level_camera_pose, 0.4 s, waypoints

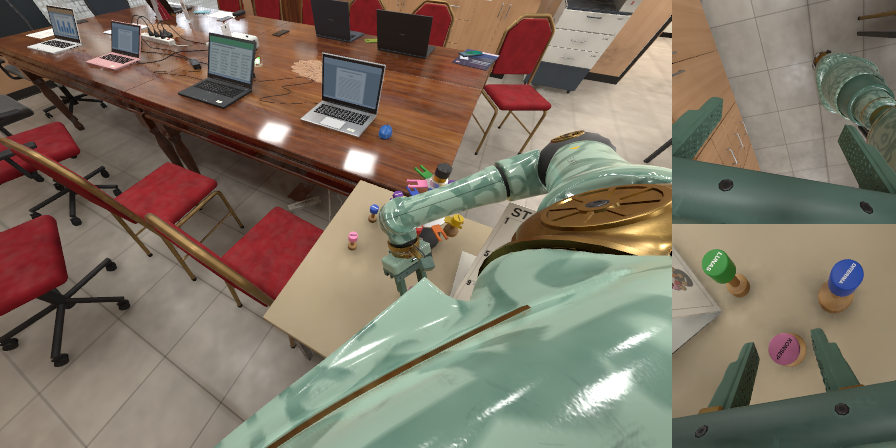R 194 576 231, 29 85 -44, -84 0 -55, 50. L -476 110 -276, 0 100 0, 80 0 60, 110. Base. Head -37 53. Camera 1423, 0 79 61, 100 0 0
R549644308529585456416500445050 L381527181500600500580500560110 B500500500 E500500

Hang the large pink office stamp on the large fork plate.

R549645308529585456416500446050
